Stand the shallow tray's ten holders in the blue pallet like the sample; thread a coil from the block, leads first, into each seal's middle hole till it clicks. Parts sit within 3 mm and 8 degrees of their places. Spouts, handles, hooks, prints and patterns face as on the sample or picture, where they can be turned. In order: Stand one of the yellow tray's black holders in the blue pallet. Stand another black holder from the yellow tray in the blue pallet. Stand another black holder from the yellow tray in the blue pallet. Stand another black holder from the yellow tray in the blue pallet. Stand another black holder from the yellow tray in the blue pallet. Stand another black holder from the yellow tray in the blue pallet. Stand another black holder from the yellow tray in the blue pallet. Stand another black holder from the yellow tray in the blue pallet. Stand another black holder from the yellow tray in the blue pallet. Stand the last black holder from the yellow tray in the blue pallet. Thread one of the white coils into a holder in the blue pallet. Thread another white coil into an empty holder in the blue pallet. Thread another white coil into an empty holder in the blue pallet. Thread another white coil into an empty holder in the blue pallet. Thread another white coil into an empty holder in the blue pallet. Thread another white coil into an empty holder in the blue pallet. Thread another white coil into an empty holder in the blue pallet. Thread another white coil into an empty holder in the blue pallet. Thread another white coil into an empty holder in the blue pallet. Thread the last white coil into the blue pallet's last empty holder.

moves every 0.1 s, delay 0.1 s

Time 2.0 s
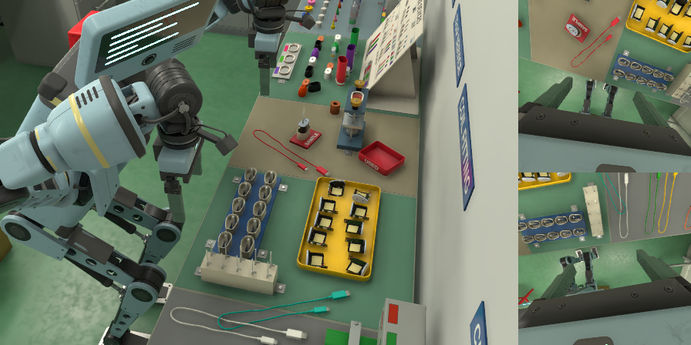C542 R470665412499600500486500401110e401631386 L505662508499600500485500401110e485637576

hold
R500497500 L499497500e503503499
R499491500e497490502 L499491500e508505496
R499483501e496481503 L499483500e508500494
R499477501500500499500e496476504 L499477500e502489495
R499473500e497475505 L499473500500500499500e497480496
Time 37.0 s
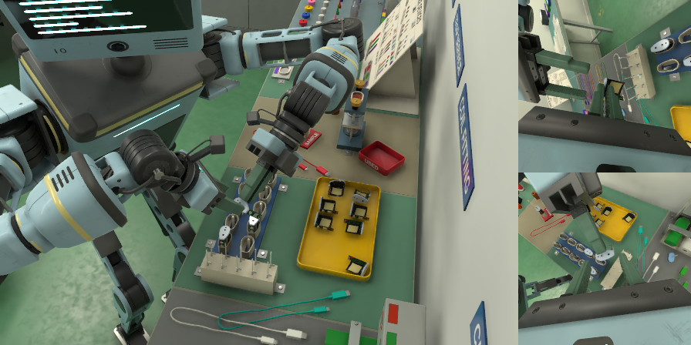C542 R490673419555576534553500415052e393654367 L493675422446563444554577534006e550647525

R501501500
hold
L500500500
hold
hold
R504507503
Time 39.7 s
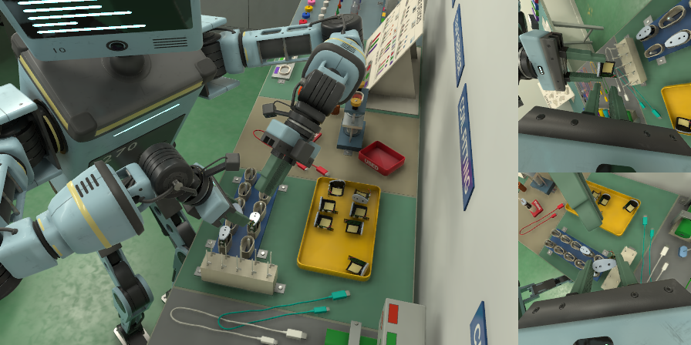C542 R493686423547583529546506411040e400655369 L507675426452572450570565527017e550646527

R504510515499514517500 L540522494503517477500
R504508516498515517500 L540521494503518478500
R504511516498516517500e532481518 L540522495504519479500
R504513514497517517500 L540522495505520479500
R502516511496517516500 L539522494506520480500
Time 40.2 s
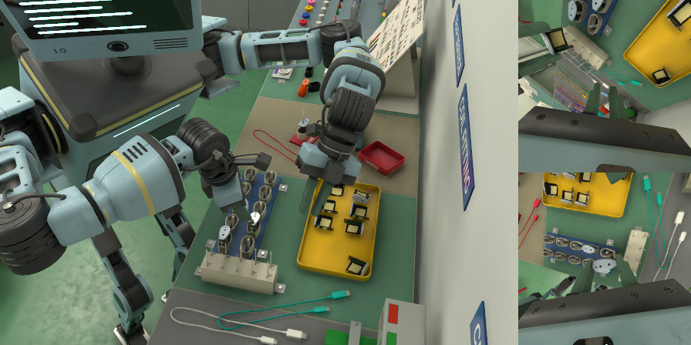C542 R495692431524596515514512402040e418645378 L529686423471591469595530500017e548645516

R501518508495517515500 L540522494507521481500
R500519506494517514500 L540521495508522482500
R499520504494517513500 L538522495509522483500
R499521502495513510500 L535525495510522484500
R499522501497507506500 L531528496510520486500
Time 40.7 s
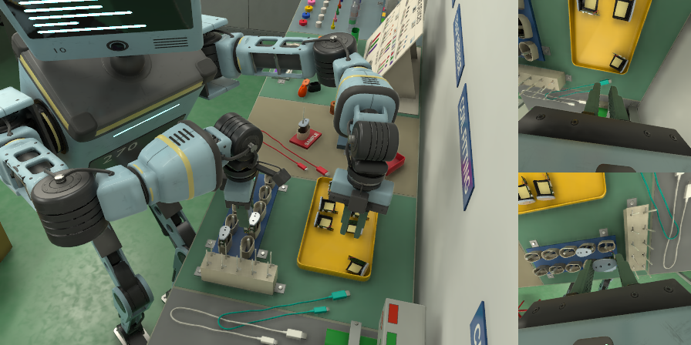C542 R495703434502600500482501402040e431644388 L550699420494600492593502462017e542648500

R500520500499503503500e505505503 L521527497507514491500
R500515500e502503501 L511524498503507495500
R500509501e500504499 L505518499
R500507501 L501512500
R500504500 L500507499
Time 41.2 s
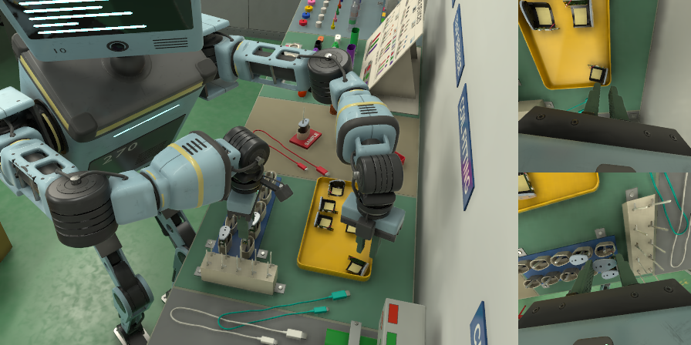C542 R494710434499600499479499402040e433647388 L556711419502600499587497450017e541652495

L500504500
R500501499 L500502500
hold
R500501500
hold
hold
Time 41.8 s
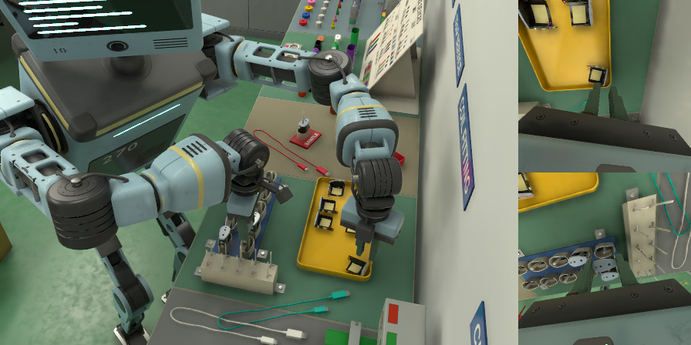C542 R494711434499600499479499402040e433648388 L556712419503600499587497450017e541653495

hold
R500505500 L500508500
R500510500499500501500 L500516499499500501500
R500514500 L500520499
R501515500 L500517500
R500512499 L500513500
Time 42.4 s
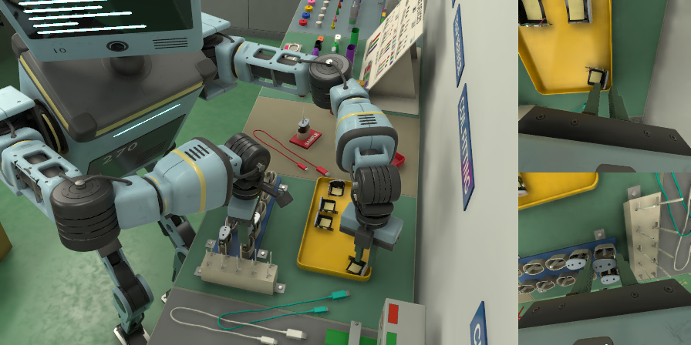C542 R495717434498600498479498402040e434651389 L556719418502600498587497450017e541657495

R499509499 L500509500
R499507499 L500506500
R499505500500500500510 L500504500500500500483
R500502500500500500505
hold
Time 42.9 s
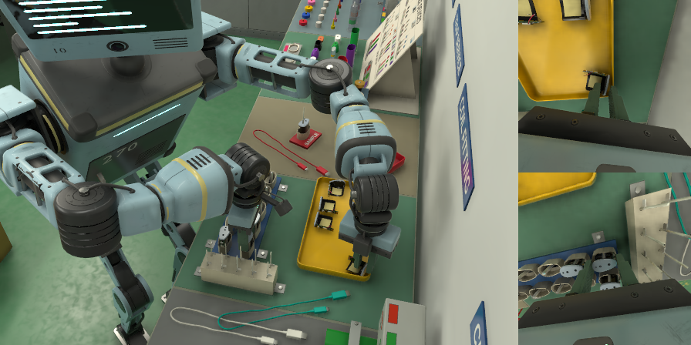C542 R494720434498600499479498402050e434653388 L556723418502600498587498450006e541659495

R500500500
R500499500 L500499500
R500495500 L500492500
R500490500 L500482500500501500500
R500482500501498498500 L497472500498508502500
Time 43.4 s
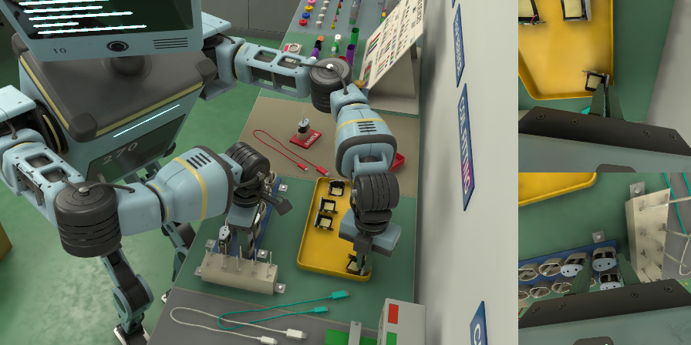C542 R494717434499600499480499402045e434652388 L556717418501600497586497448006e541657495

R500476500502495496507e492487496 L493466500495516504500e504483512
R501472500504491492500e486487491 L487467500493522506500
R501469499506486489500 L481471500491526507500
R499469496506484487500 L476476501489527506500
R498469494505484486500 L473478501488527505500
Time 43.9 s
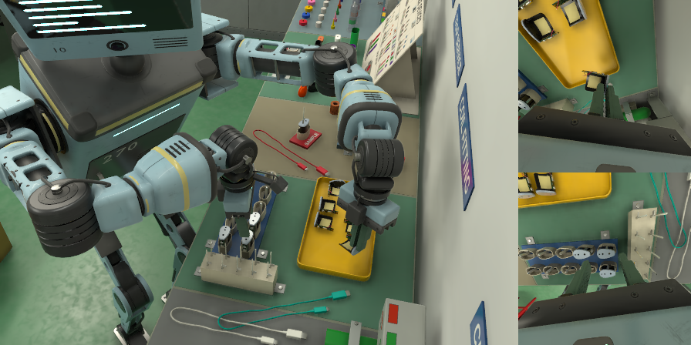C542 R494702433514599508500508400052e425647382 L548702419489598484559494419006e545651504

R497470493505485485500 L470482501487528504500
R495472491504485485500 L468485501487527503500
R493473488503485485500e466501483 L467486502486526502500
R493473486503485485500 L468486502485526501500
R493473486502486484500 L468486502484525501500
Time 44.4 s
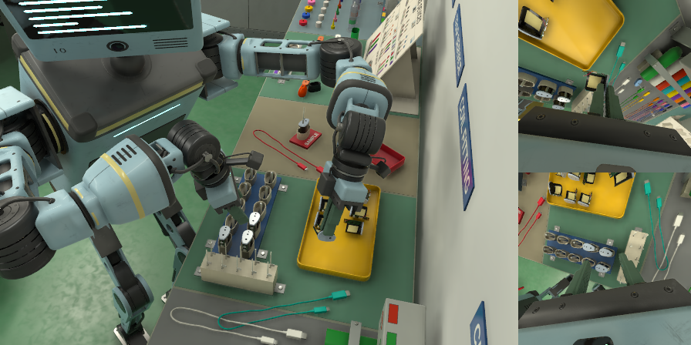C542 R492686428537590523532511406052e407648372 L531693420472591469512471405006e548654513

R492474486501487483500 L468485501483525500500e504505513
R492475486500488484500 L468485501482524499500
R493476486500489486500 L467485502481524498500
R495481488500493491500 L468485502480523498500
R497486490500497495500 L469484502479522497500
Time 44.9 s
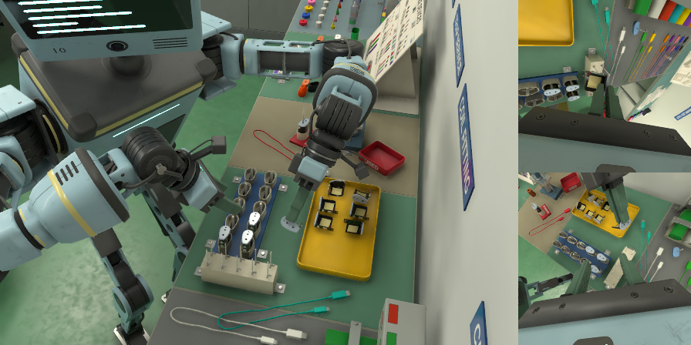C542 R488673420554577533552501415052e392652367 L513684421457578454470440426006e550659520

R501494495 L468484502479521496500
R504501499 L469485502479519495500
R504504501 L472487502483515496500
R503504501 L476488502487511497500
R502503501 L482491502493506499500
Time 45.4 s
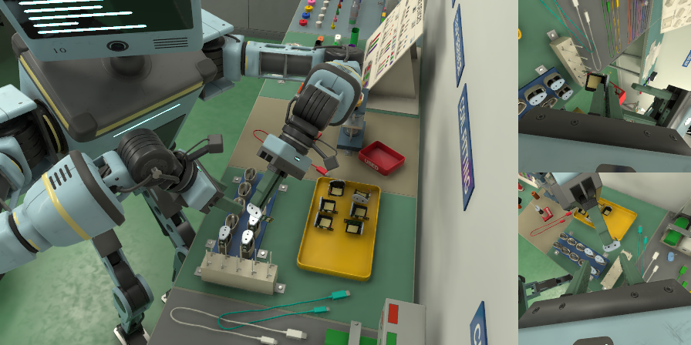C542 R489673419555576534553500415052e392653367 L497677422447564445446424463006e551664522

L488494501e500496499
R501501500 L493497501e500493500
L496499500e500496500
L498499500e500501499
Le500502499
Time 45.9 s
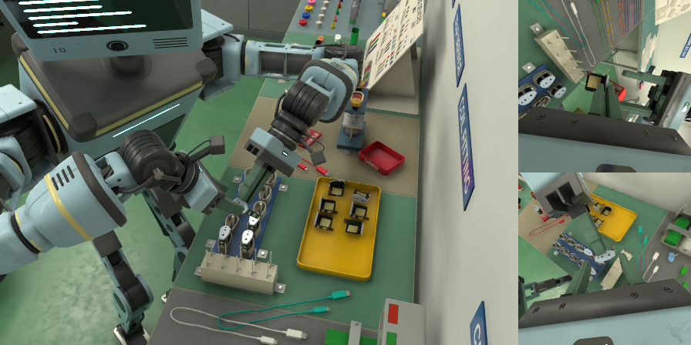C542 R489673419555576534553500415052e393653367 L493675422446563445446423466006e551662521

R500500501
hold
hold
hold
B499502502
B495507506
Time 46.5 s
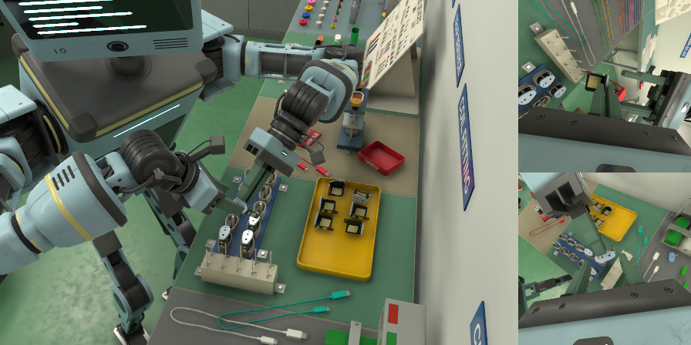C542 R490673420555576534553500415052e393653368 L494675423446563444446424465006e551662522

B490515511
B486522517
B483527521
B481530524
B480531524
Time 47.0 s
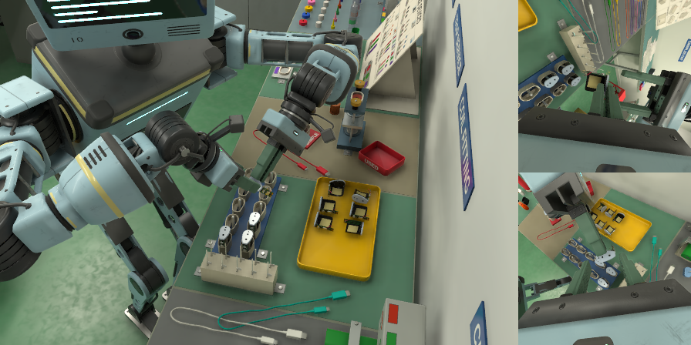C542 R499673440552576538559500419052e406653381 L502675443450563441448423462006e553662546

B481529523
B483525520
B486520516
B491514511
B496506505
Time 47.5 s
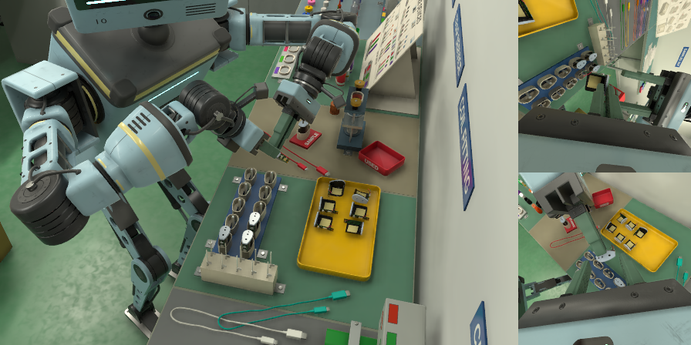C542 R506673462550577541564500423052e418653396 L509675465454563437451423459006e553662571

hold
hold
hold
hold
hold
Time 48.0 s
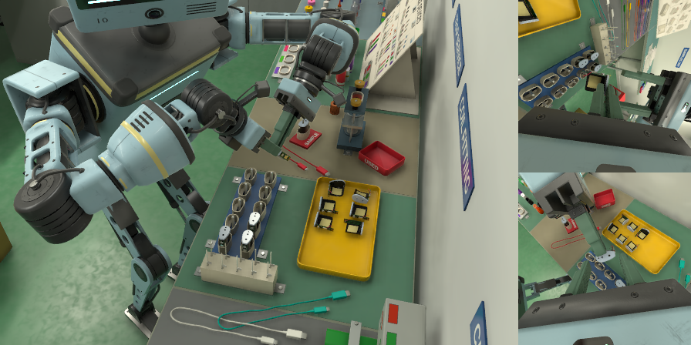C542 R506673461550576541564500423052e418653396 L509675465454563438451423458006e553662571

hold
hold
R504506502
R508512505
R508513506499499500500
R507510505
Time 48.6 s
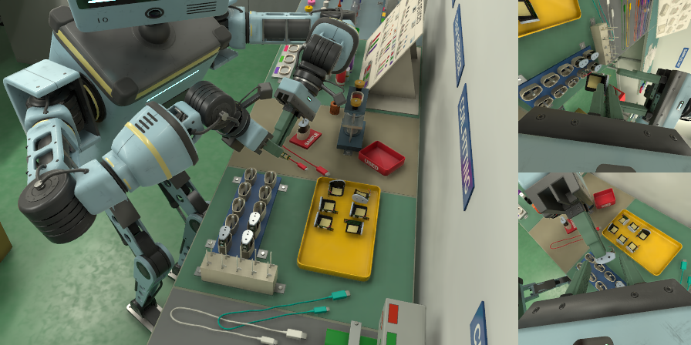C542 R508676463549577541564500424052e420655397 L510675465454563438451423458006e553662571

R505507503
R503505502
R502503501
R501502501500500500482
R501501501
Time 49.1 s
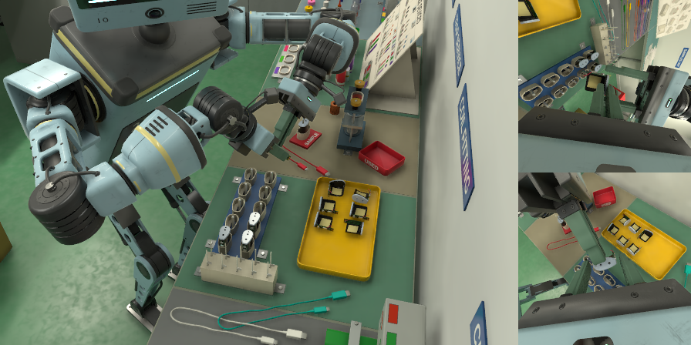C542 R510680464549577541565499424052e422656398 L510675465454563438451423458006e553662571

hold
hold
hold
hold
hold
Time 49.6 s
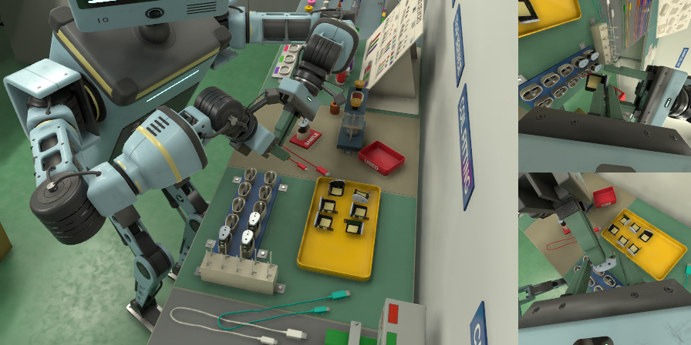C542 R510680465549577541565499424041e422656398 L510675465454563438451423458006e553662571

hold
L500500500500500500511
R500500500500500500493
R500500500500500500504
hold
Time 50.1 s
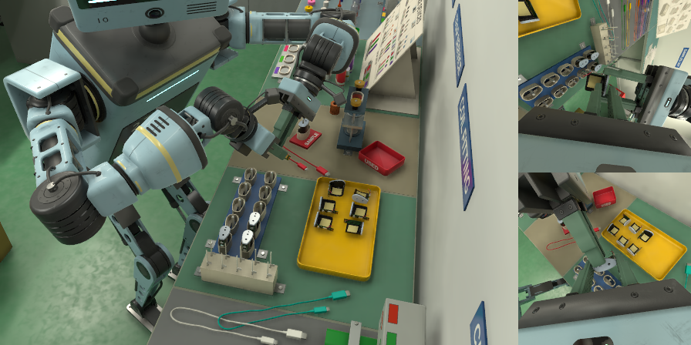C542 R510680465549577541565499424040e422656398 L509675465454563438451423458017e553662571

R499501499 L501499501
R497504496 L506494507
R494508494 L512489512501499501500
R494510499500503504500 L520494512508494504500
R496511505500506508500 L526502509515489508532
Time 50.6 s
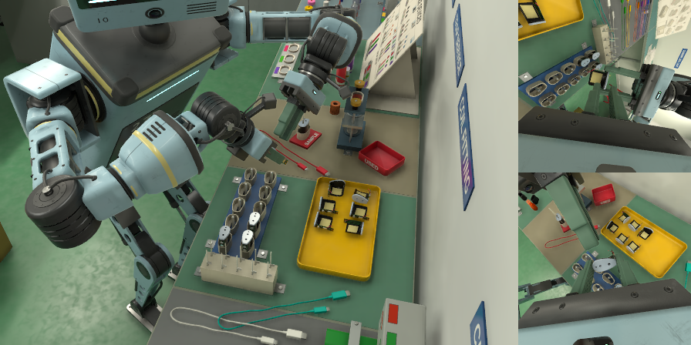C542 R508683464547579539562502422040e420658397 L516672469455566440457425449017e553661574

R498509511500510512500 L528509506520484510500
R498508515500513514500 L527514504522482510500
R498507516498514516500 L527514502522481510500
R499507517498515516500e526478517 L527515502523479509500e499488489
R500506518498516516500e526479519 L527515502522478507500e498486488
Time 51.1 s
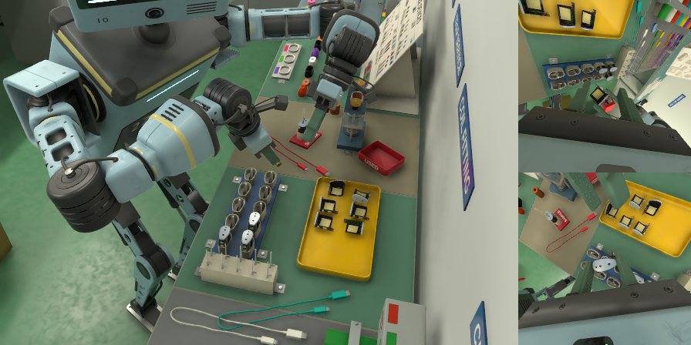C542 R507687471534590528541513410040e432650403 L530679471459579454491447416049e552656571

R499506518497517515500 L526515502521478506500
R499506518496517514500 L526515502521478506500
R499506518495517514500 L527515502521477505500
R499507517495517514500 L527515502520476503500
R499508517494518513500 L527515502519475502500
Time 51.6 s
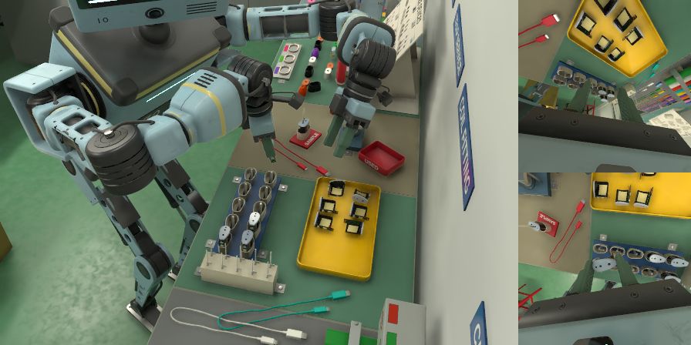C542 R507691481513599510502510401040e446641416 L546688472467591474540488409049e551651562

R499510515493518512500 L527515502518475501500
R499512514493517511500 L527514502518475500500e494490480
R499516513495512507500e515497520 L526514502518475499500
R500518511497506503500 L525515502518474497500
R501515507499502501500 L523518501517474496500
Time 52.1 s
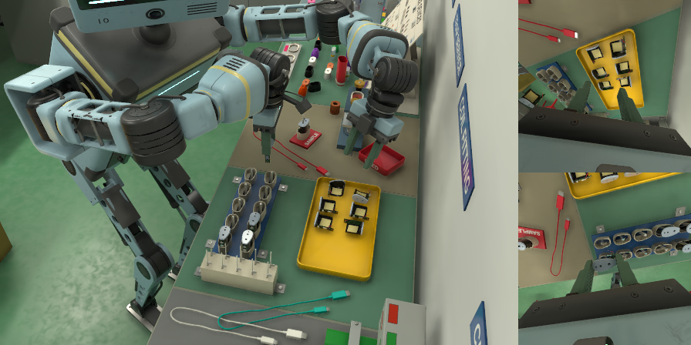C542 R506698488500600499479499402040e456639429 L559695473475597491575513435049e548647551

R500514504 L521522502516475496500
R500509501 L516523502512480496500
R500506501 L509525502507487496500
R500504500 L503521502503494498500
L500514501
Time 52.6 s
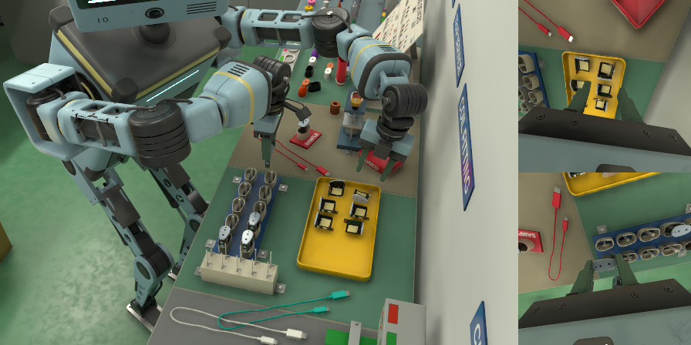C542 R506703489500600499479499402040e458642429 L566708474481598504592519466049e546651543

R500501500 L499508500
L499505500
hold
L500501500
hold
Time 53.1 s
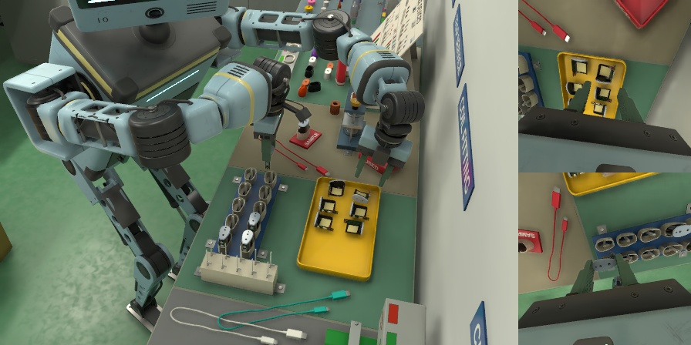C542 R506704489500600499479499402040e458642429 L566710474482598504592519465049e546652543

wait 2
R501506500 L498508501
R502512499 L497516501
R502520498500501501500 L496522502
R503525498 L495524501499500501500
R502523499 L496521501
